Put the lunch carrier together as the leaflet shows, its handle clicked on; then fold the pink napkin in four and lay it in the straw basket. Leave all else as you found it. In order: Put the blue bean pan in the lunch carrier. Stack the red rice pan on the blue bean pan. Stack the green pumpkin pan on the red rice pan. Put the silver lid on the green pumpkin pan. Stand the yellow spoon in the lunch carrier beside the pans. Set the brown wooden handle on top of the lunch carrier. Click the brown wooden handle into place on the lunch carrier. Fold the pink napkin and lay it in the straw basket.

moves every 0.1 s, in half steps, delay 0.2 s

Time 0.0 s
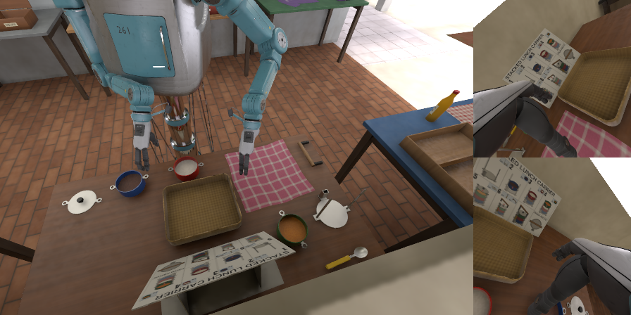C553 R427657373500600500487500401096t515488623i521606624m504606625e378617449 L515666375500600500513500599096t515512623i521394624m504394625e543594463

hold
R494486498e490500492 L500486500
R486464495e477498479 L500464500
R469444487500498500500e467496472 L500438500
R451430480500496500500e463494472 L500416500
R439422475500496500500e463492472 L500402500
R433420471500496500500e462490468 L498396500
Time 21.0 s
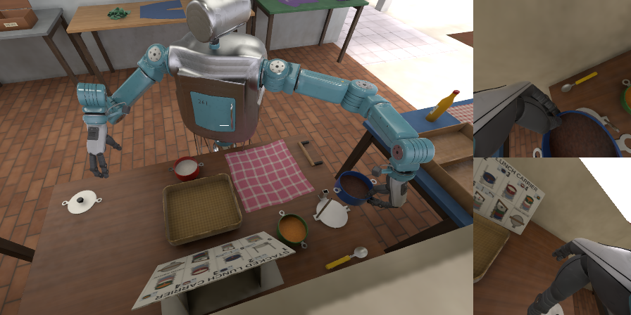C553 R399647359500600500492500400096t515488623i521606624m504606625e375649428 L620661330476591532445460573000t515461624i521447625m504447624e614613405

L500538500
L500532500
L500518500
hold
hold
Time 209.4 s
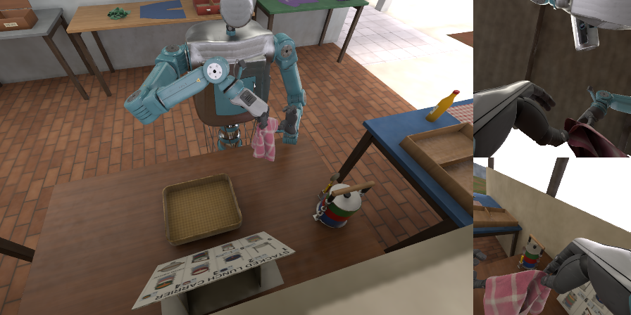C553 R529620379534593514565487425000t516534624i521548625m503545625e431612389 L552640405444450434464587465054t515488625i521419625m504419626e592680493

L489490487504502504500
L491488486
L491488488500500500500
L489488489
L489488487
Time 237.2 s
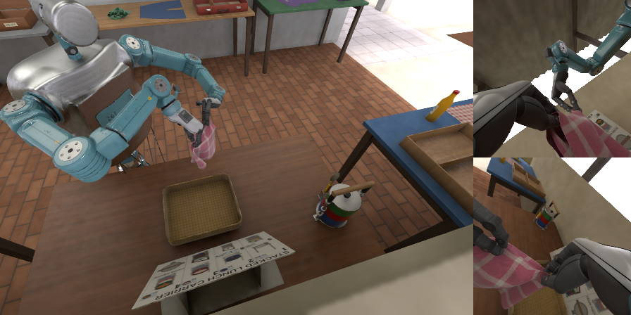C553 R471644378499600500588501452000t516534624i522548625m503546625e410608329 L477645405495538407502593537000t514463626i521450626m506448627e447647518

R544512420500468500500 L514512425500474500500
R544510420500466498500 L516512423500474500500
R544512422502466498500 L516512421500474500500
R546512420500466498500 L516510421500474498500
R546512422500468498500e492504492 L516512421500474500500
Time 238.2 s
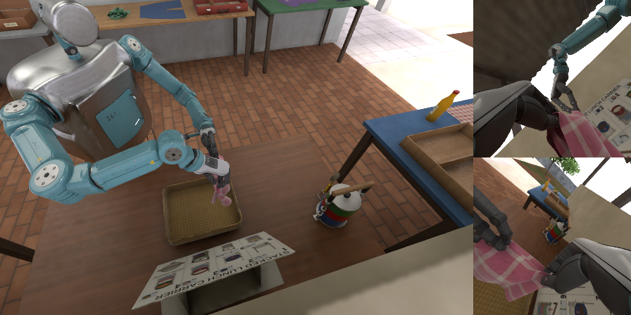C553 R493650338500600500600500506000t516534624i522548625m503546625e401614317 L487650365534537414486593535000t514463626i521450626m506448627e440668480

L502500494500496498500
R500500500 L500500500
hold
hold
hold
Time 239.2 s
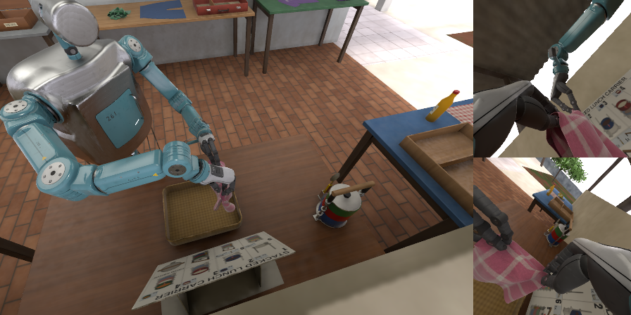C553 R496651333500600500599500513000t516534624i522548625m503546625e402614319 L489651360540537417484593534000t514463626i521450626m506448627e436670472

hold
hold
hold
hold
hold
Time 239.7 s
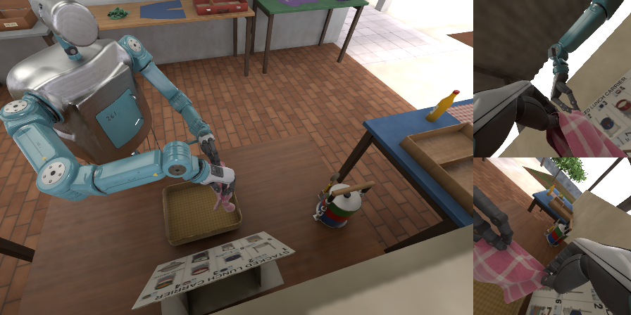C553 R496651333500600500599500513000t516534624i522548625m503546625e402614319 L489651360540537417484593534000t514463626i521450626m506448627e436670472

hold
R504522502 L502522506
R508544506 L506544510
R514562509498498500500 L515560511
R521566511 L521564511500500502500
R525568511 L525566511504502502500
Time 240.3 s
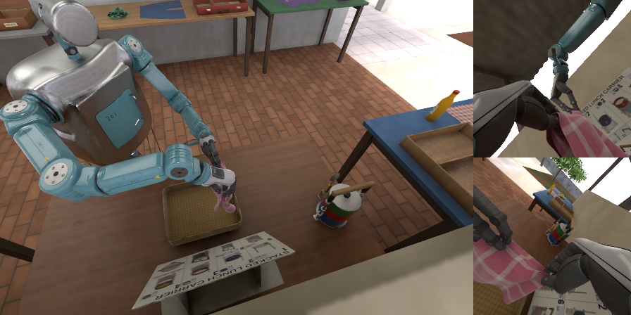C553 R497655334500600500599500513000t516534624i522548625m503546625e403616320 L489656361541537417484593534000t514463626i521450626m506448627e434671472

R520568505 L520566507508504500500
R502566500 L502566500514504499500
R478566493e477530481 L480562493518504501500
R455560486e458528460 L457556486522506501500
R443554483e446526453 L445550483526506501500
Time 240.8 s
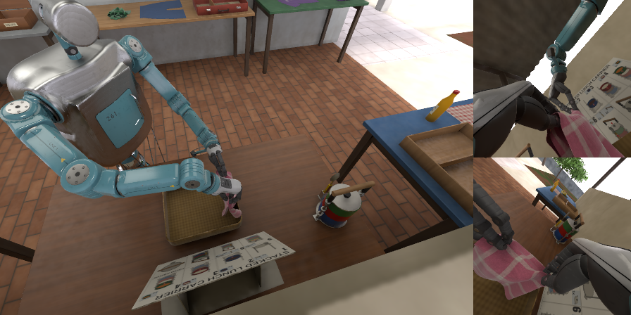C553 R501673336500600500599501514000t516534624i522548625m503546625e406624325 L493673363538542418485591539000t514463626i521450626m506448627e434672471

R439550481 L439546481526506501500
R435548481 L437544481524504501500
R435548481 L437546481524504499500
R437548483 L437544479526504499500
R439546483 L439540477528504501500
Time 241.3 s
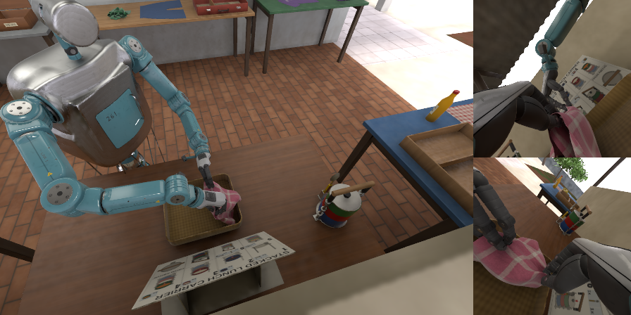C553 R487687332500600499599500514000t516534624i522548625m503546625e393631314 L479688358534559427487580558000t514463626i521450626m506448627e433673473

R441544483 L441536477532502502500
R441544483 L443536479534500502500
R443544483 L443536479534500502500e523474469
R443544483 L441534479532500502500e514476459
R443542483 L445532481532496502500
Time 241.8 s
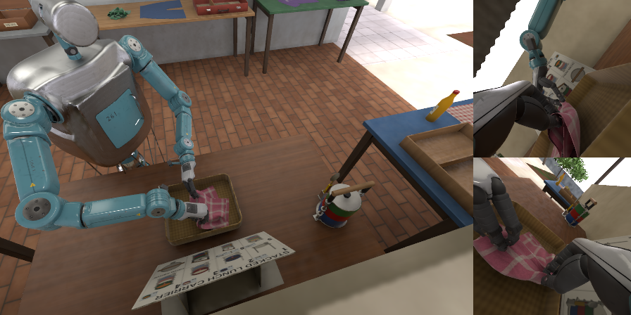C553 R471700327500600499599500514000t516534624i522548625m503546625e378636307 L463699353533577445488562578000t514463626i521450626m506448627e436670470

R451536486 L451528482528496503500
R463530490 L461522486520496503500
R480516493 L480512493512498501500
hold
R498506498
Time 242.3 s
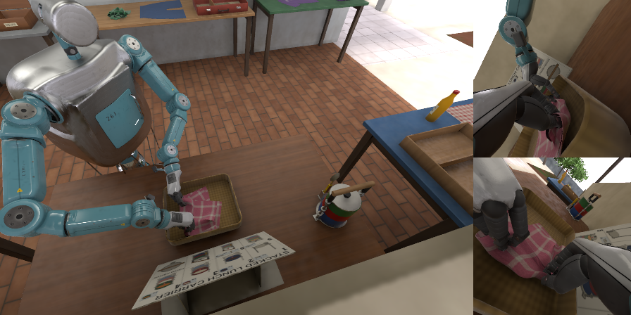C553 R458710324500600500599500514000t516534624i522548625m503546625e367638304 L450708349532589467485540591000t514463626i521450626m506447627e436666459

hold
hold
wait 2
L494500498
L486500497
L484500495e498502494
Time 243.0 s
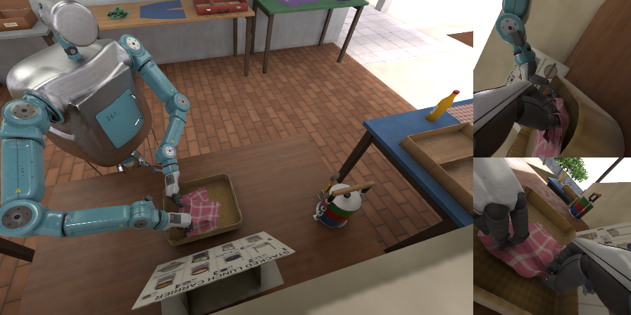C553 R457710323500600500599500514000t516534624i522548625m503546625e367638303 L449708349532589469484538591000t514463626i521450625m506447627e436666458

L486500495e502496494
Le502496496
hold
hold
Li498519491
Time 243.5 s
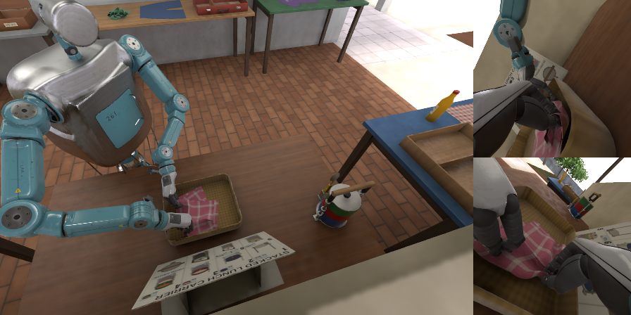C553 R457710323500600500599500514000t516534624i522548625m502546625e367638303 L446708348532589469484538591000t514463626i521450626m506447627e435666457

Lt504478491i499511495m499506495
L498498502t502496497i500495500m498494498
L496498504t501510499i500484500m498486499
L496498506t502513499i500481500m499487499
L496498508t501513500i500486499m499490499
L496498508t500506500i500496500m500497500
L494496508t500501500
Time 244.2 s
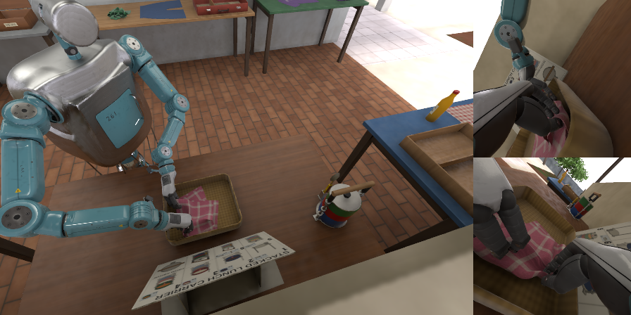C553 R457710323500600500599500514000t516534624i522548625m503546625e367638303 L445708349532589469484538591018t515469624i521437626m504435625e435666458

L495484516
L495470524
L497458528
L497452530
L505448526e529482523
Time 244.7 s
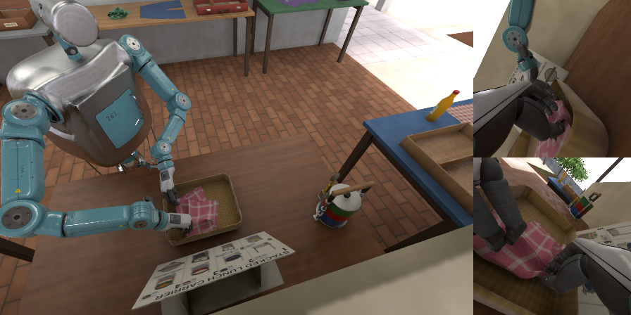C553 R457710323500600500599500514000t516534624i522548625m503546625e367638303 L444704352532589469484538591026t515474624i521432626m504432625e437666462

L515446519e531476517
L517454513e526476509
L514464509e520482505
L508480504e510490502
Le502496500
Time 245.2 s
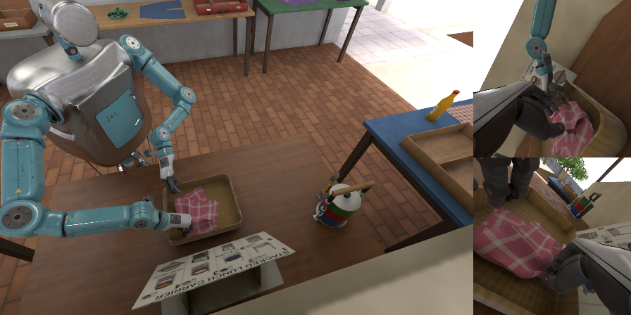C553 R457710323500600500599500514000t516534624i522548625m503546625e367638303 L446691359532589469484538591026t515474624i521432626m504432625e444662467

hold
hold
hold
L516504497500494506500t500496500i500506500m500505500
L532508492503486514500
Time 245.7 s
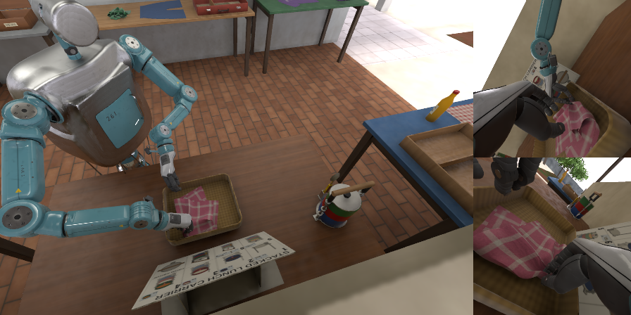C553 R457710323500600500599500514000t516534624i522548625m503546625e367638303 L447689359532589469484538591026t515474624i521432626m504432625e445660467

L548514490505480520500t500496500i500506500m500505500
L557518487505476526500t500496500i500507500m500505500
L563518487505474528500m500505500
L565518485507474528500t500496500m500505500
L565520485507474528500t500496500e504476462
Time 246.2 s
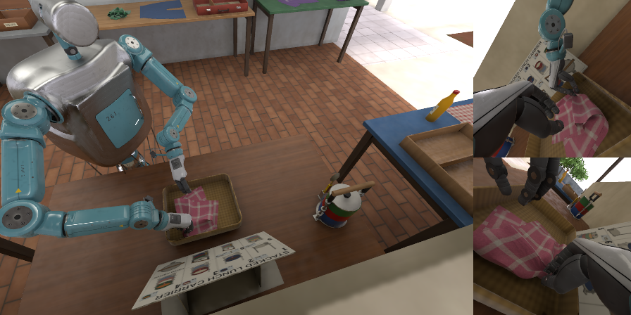C553 R457710323500600499599500514000t516534624i522548625m503546625e367638303 L458692357521595476464530588013t516468624i521441626m504439626e445659464

L565520487505472528500t499496500e504470460
L565520487505472528500t500498499i500503499m500502499e508460456
L563522487505474528500t500492497i500506497m500503498e508450452
L558538489505478524500t500499500i500499500m499500500e501452448
L548550492505482518500i500497501m500499501e487462445
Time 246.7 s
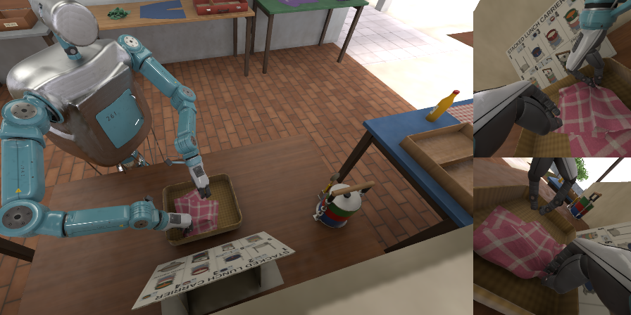C553 R457710323500600499599500514000t516534624i522548625m503546625e367638303 L474698354500599485438512578003t515463624i521445625m504444625e446652453

L528554497502488510500e484482455
L510550500e483496471
L504538502e485504483
L502524500e487504487
L500514500
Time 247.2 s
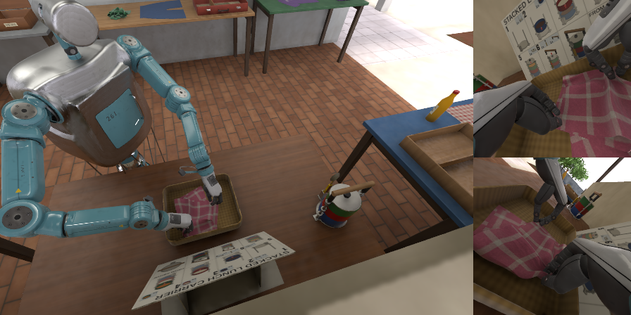C553 R457710323500600500599500514000t516534624i522548625m503546625e367638303 L482710352490599487429502570004t515463624i521444625m504444625e443644441

L500506500
hold
hold
L498506500512500491500m500498501
L496506500519498483500t500500501
L494506508515492487500
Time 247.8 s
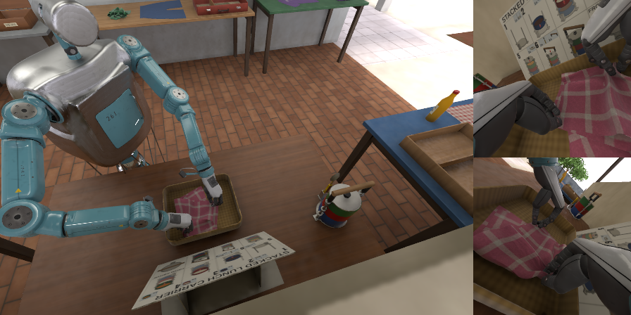C553 R457710323500600499599500514000t516534624i522548625m503546625e367638303 L482712352491599487429503570003t515463624i521444625m504445625e441644440

L493506520506486496500
L493506528502482498500
L491506530500478500500t499503501m500501500
L489506531500478500500t499504501
L487506531502478500500
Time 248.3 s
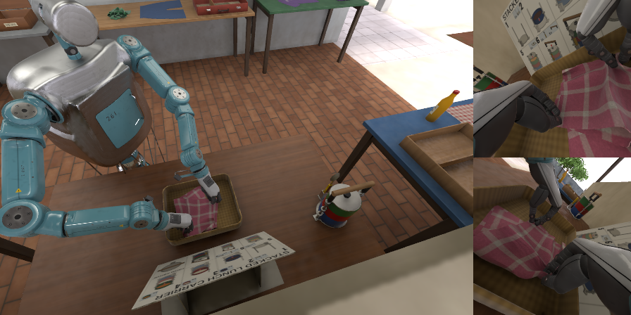C553 R457710323500600500599500514000t516534624i522548625m503546625e367638303 L480712356499600495422503563002t516460624i521444626m504443626e442645441

L488506533502476500500t499505501
R500500500 L487506531502474502500m500500499
L487506531502474502500t498506500
L487506529502476500500
L489506525500480500500e505506512
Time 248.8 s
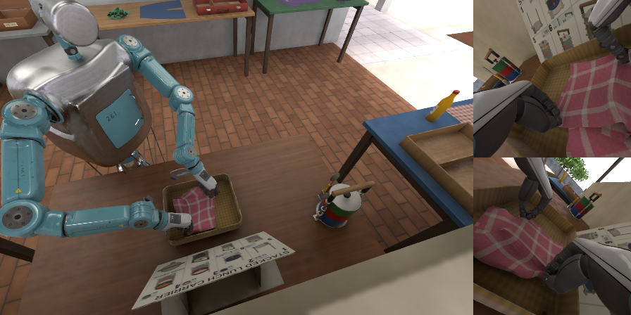C553 R457710323500600500599500514000t516534624i522548625m502546625e367638303 L477712363500600495411502545002t516461624i521444626m504444625e445648447

L491504520500484500500
L497504514502490500500t500501500i500502499
Lt501493498i499505498m500501499
L500504504t501487496i499508497m500503499
Lt501482494i499511496m500505498
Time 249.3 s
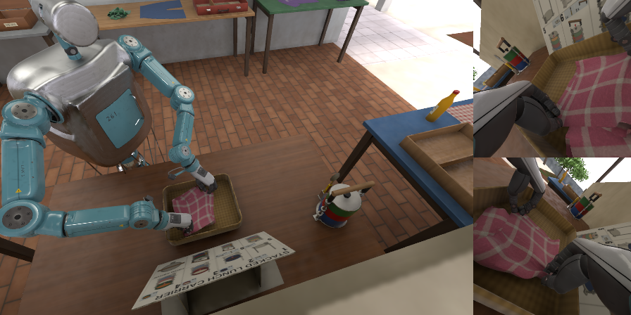C553 R457710323500600500599500514000t516534624i522548625m502546625e367638303 L475712367501600495405502533005t516464624i521445625m504444625e446650450

Lt501485494
Lt502489496
Lt500507502i501496501m500496502
L500498500t500510502i501493501m500493502
L500480500t500514502i500488501m500488502
L502460496500504500500t500513502i500488501m500489501
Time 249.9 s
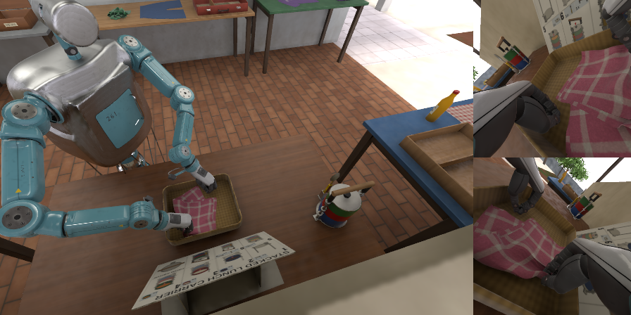C553 R457710323500600499599500514000t516534624i522548625m502546625e367638303 L475712367501600495405502532000t515457622i521448624m504447623e445650450

L505458484500514500500i500492500
L511470471502524500500t500504500
L512486461502534500500
L516494455502538500500m500499500
L516500455502538500500
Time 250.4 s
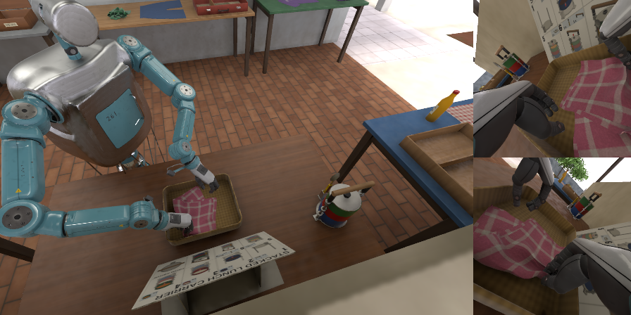C553 R457710323500600499599500514000t516534624i522548625m502546625e367638303 L476705364500600496409502541024t515473625i521434625m504434625e448646449

L514502455502538498500
L512512463502532498500
L509524472502526500500
L505532486500514500500
L502534496
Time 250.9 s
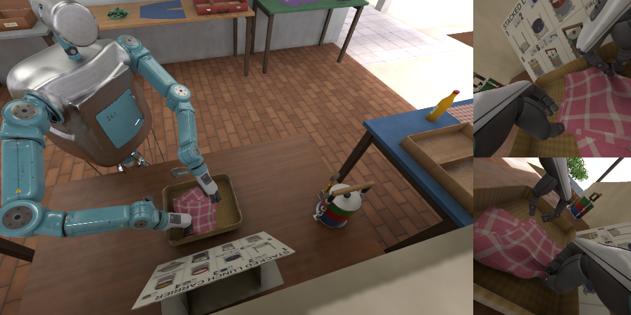C553 R457710323500600499599500514000t516534624i522548625m502546625e367638303 L480705353500600498427501569025t515473624i521433625m504433625e443642440

L502530500
L500522500
L500512500
L500512502
Lt501499500
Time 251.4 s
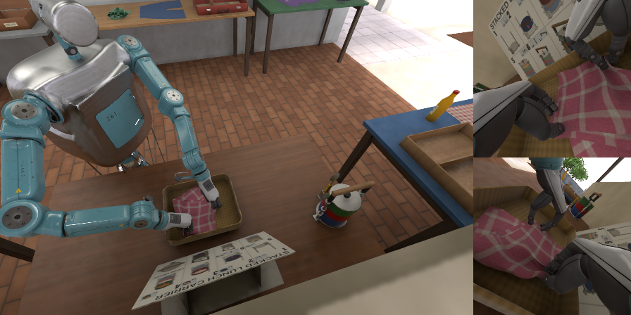C553 R457710323500600499599500514000t516534624i522548625m502546625e367638303 L480712351500600498432501573026t514474624i521434625m504433625e437642434

Li500499501
hold
Lt501495500i500504500m500505500
Li500505500
Lt501495500i500505500m500505500
Lt501495500i500505500m500506500
Li500505500m500505500
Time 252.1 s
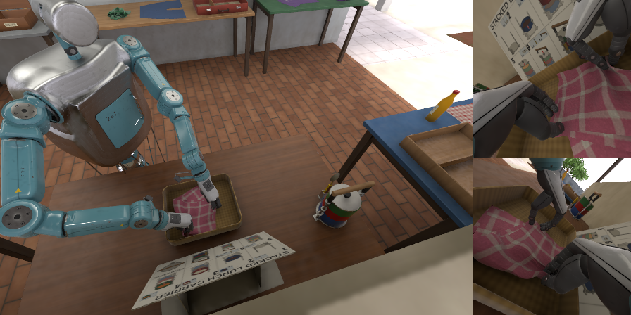C553 R457710323500600499599500514000t516534624i522548625m502546625e367638303 L480712351500600498432501573020t514472624i521436625m504437626e437642433

Lt501495500i500506500m500506500
L500514506502500500500t501495500i500506500m500506500
Lt501494500i500503500m500506500
Lt501494499i500501499m500506499
Lt500494499m500506499
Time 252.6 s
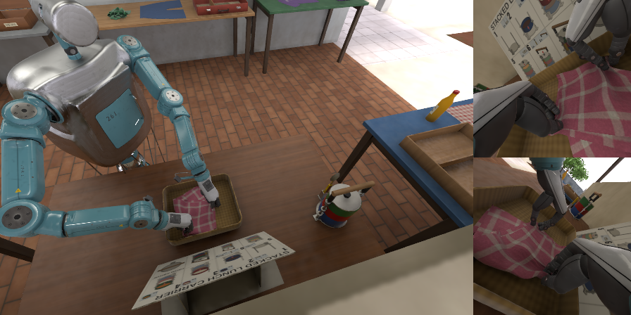C553 R457710323500600499599500514000t516534624i522548625m502546625e367638303 L481712351500600498432502573009t515467625i521442626m504445626e437642433

L498514506t500494500m500505500
hold
Lt501496500
Lt502489496i499507498m500504498
Lt503480492i499513495m501507496
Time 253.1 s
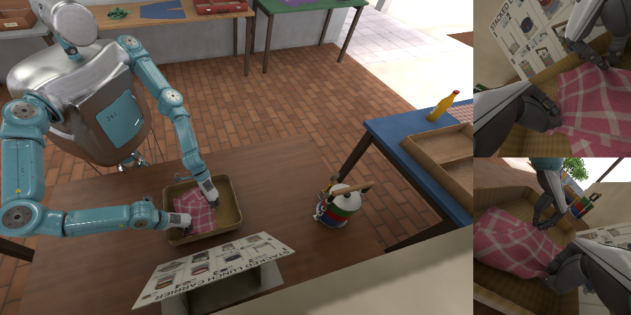C553 R457710323500600499599500514000t516534624i522548625m502546625e367638303 L480712351500600498432502573000t514462625i521443625m504452626e437642433

Lt504474488i499517493m501509495
hold
hold
hold
hold
hold
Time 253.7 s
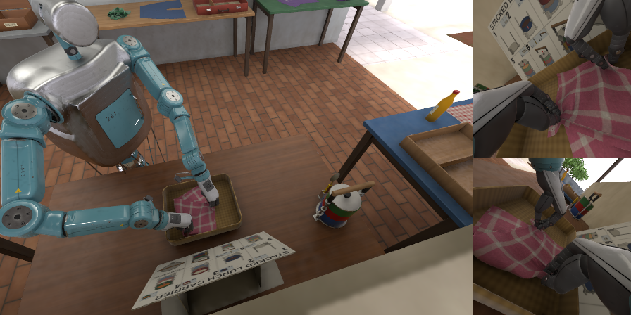C553 R457710323500600499599500514000t516534624i522548625m502546625e367638303 L481712351500600498432502573000t515455623i522449624m505455624e437642433

hold
L498500502
L496490502
L496478502i497512494
L496470500
L496470500i498513494
L496476498
L498486500m500503497
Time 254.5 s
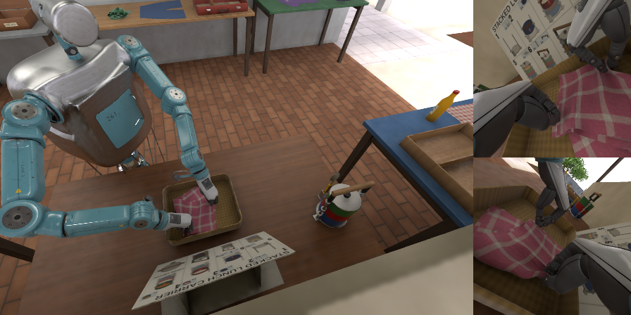C553 R457710323500600500599500514000t516534624i522548625m502546625e367638303 L480708351500600499432501573000t515455623i520447624m505456624e440642436

hold
hold
Lt501487494i500510496m499501498
Lt500495498i500504499m499498500
L500500500498502498500t500498498i500502499m499496501e508496508
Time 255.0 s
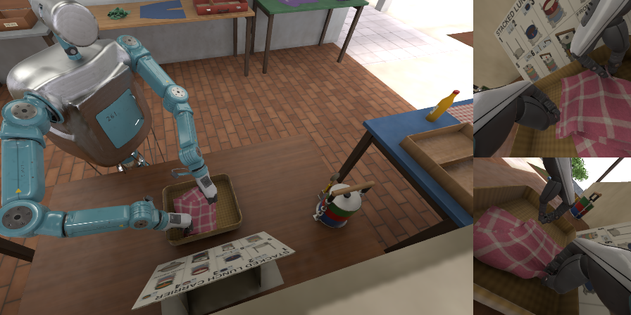C553 R457710323500600500599500514000t516534624i522548625m502546625e367638303 L479705351500600499432501573000t516454623i521447625m505454624e442641438

L496500502492506496500t500509500i500494500m499489502e519502525
L492498506486512493500t499520501i501486501m499481502
L488496509481516489500t499522502i500484501m499484501
L487496511477518485500m500487500
L485496511475518485500i499496500
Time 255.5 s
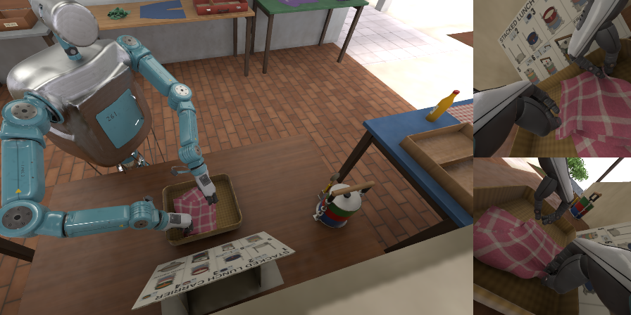C553 R457710323500600500599500514000t516534624i522548625m502546625e367638303 L478704352504600491437509577013t515466623i522437626m503439626e445642443

L484496509475518485500t500502500
L486496509477518485500
L486498509477520485500
L487498511475520485500t501499501i500501500m501501500
L487502511477518487500
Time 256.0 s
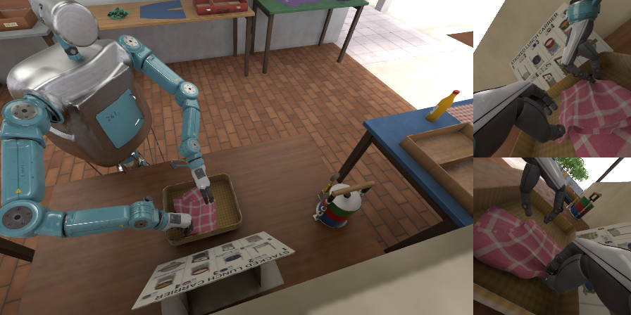C553 R457710323500600500599500514000t516534624i522548625m502546625e367638303 L475703353515594469453534582032t514477624i521430626m503430625e450650458

L490506508481514489500
L494516504486510491500t500499500
L496526502492506494500
L498528502
L500524500
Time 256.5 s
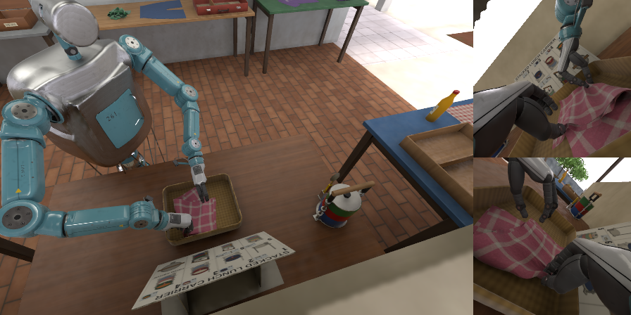C553 R457710323500600500599500514000t516534624i522548625m502546625e367638303 L472705355519585451469552579030t515476625i521431626m504431625e446659467

L500516500
L500508500500500500500
hold
hold
L502500496
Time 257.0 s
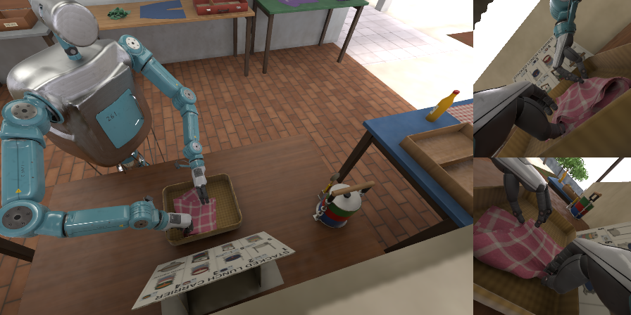C553 R457710323500600500599500514000t516534624i522548625m502546625e367638303 L472709355519585451470553579030t515475625i521431626m504431625e443662466

L504500490
L503500488t500501500
L503498488
L503498488
L506500490
hold
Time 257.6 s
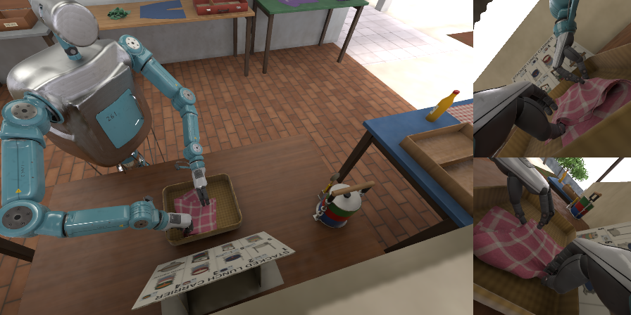C553 R457710323500600500599500514000t516534624i522548625m502546625e367638303 L473709352519585451470553579030t515476625i521431626m504431625e443661464

L500500498
hold
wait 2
L502500494
L504498490
L505498488
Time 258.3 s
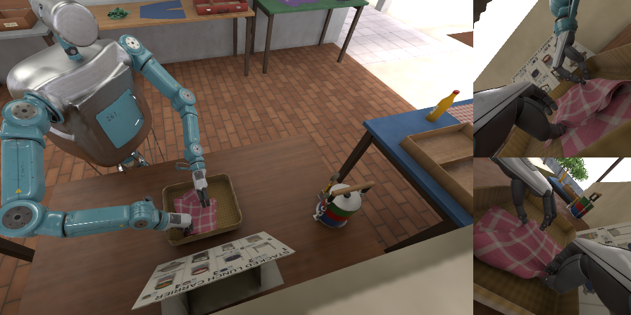C553 R457710323500600500599500514000t516534624i522548625m502546625e367638303 L473709351519585451470553579030t515476625i521431626m504431625e443661462

L506498492
L502498494
hold
hold
hold
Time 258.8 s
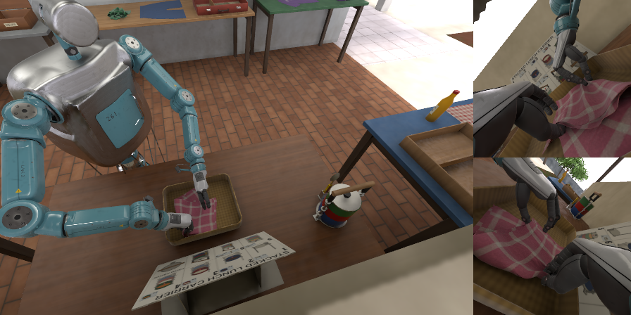C553 R457710323500600500599500514000t516534624i522548625m502546625e367638303 L474708349519585451470553579030t515476625i521431626m504431625e442660459

Lt500494500i500506500m500505500
hold
Lt500494500i500507500m500505500
Lt500495500i500507500m500505500
Lt500495500i500507500m500505500
Lt500495500i500507500m500505500
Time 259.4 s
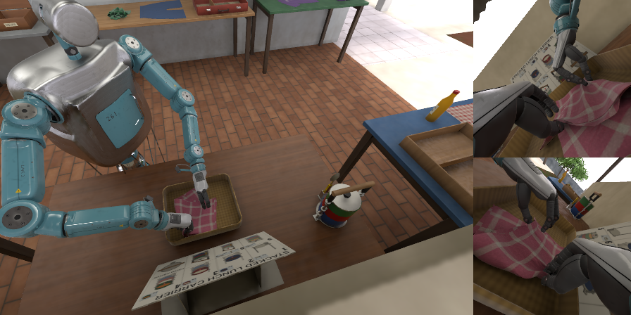C553 R457710323500600500599500514000t516534624i522548625m502546625e367638303 L474708349519585451470553579018t515470625i521438626m504436625e442660459

Lt500495500i500507500m500505500
Lt500495500i500507499m500505500
Lt500495500i500508499m500506500
Lt500494500m500506500
Lt500493499i499505498m500506499
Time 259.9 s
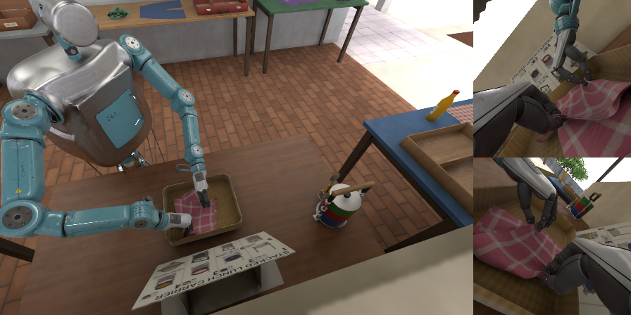C553 R457710323500600500599500514000t516534624i522548625m502546625e367638303 L474708349519585451470553579002t515463625i522448626m504444626e442660459

Lt500495499i499503499m500507499
Lt501490497i499506498m500504498
Lt502479493i498512495m500506496
Lt503470488i497519492m501508495
Lt504468486i498521490m501510494
